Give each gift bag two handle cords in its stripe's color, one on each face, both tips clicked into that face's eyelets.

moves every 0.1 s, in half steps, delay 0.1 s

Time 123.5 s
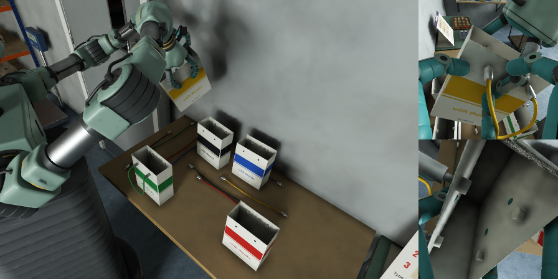C543 R484613453527589538558516420063t500450647i527521645m472521644e465572361 L479600467553522418438445445048t500532633i528484633m472484633e389626514

R516508470501504503500 L447502546514500497500
R523528453501514509500 L436522537532498496500
R529550438500528515500 L428546523552498493500
R529578428501544524500 L416570510573500490500
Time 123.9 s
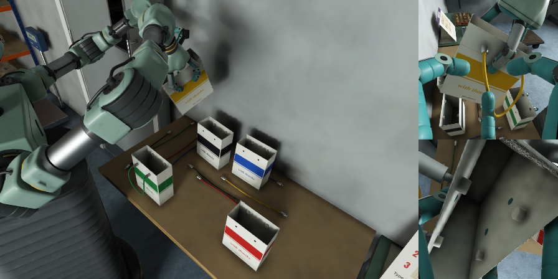C543 R486615450526589537556517419063t500450647i527521645m472521644e466573357 L471601476554526420437450441048t500532633i528484633m472484633e381625518

R529598423501556530500i497496500 L408588504588502490500
R527612422499566534500 L400598501598506492500
R524620424497570535500 L400604503602508493500t500496500i496502500m503502500
R522622423497574533500 L400604503602512498500t500498500i496502499m503502499
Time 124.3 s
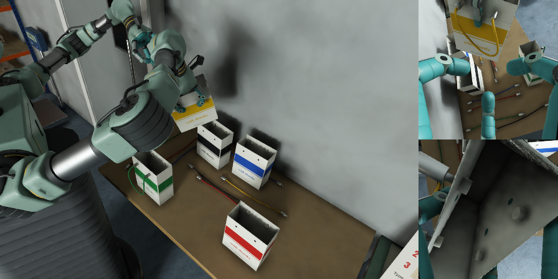C543 R492631437522593530526524407063t500450647i527521645m472521644e473580349 L456616478557557441435487425048t500532633i528484633m472484633e365621523

R522622425496574531500 L400604503599514501500t500492496i489506494m511507494
R522622423495576528500 L407594501591514504500t500501500i498501499m502501499
R524622424491576527500 L420582500579514506500t500500501i501499502m499499502
R524622424490578524500 L442560498560510507500m496498503
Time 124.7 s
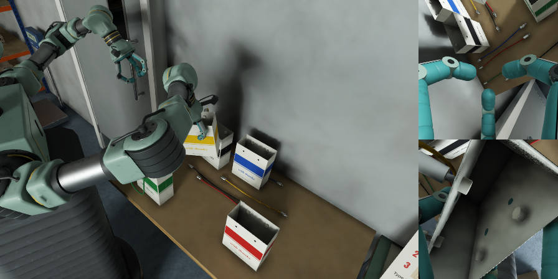C543 R495653424514597520479523405063t500450647i527521645m472521645e479591342 L439635480555581479430530435033t500527631i520488629m480488630e352616525

R524620424488578523500 L462540498539508505500
R522620425489578522500 L479518498520504504500
R523618427488576519500 L490506498
R517606436488566514500
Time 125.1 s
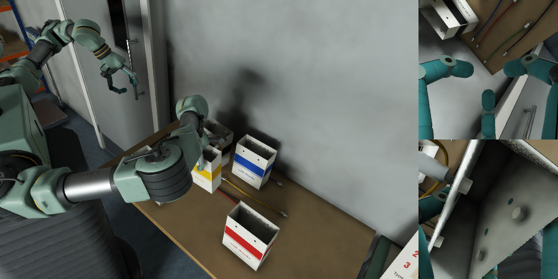C543 R500674411507599509436511424063t500450647i527521645m472521645e484603337 L431644481552585500426545450040t500528633i524486633m476486632e350613525

R515592446487554510500
R509570461491538505500
R505554476495524502500e506530507
R500538489e503518508
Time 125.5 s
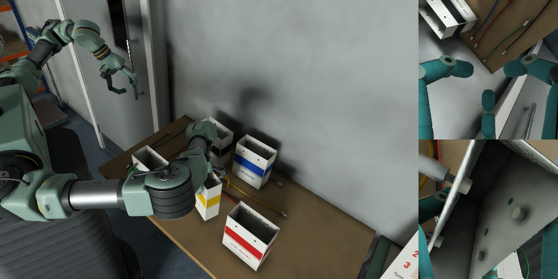C543 R503692401500600500413501451063t500450647i527521645m472521645e486613334 L431644481551586501426545451040t500528633i524486633m476486632e350613525

R500530496t500509499i498497499m503495499
R498520499t500503500i499499500m501498500
R498512499t500499500i501500501m499500501
R498504499t500498500i502501501m498501502
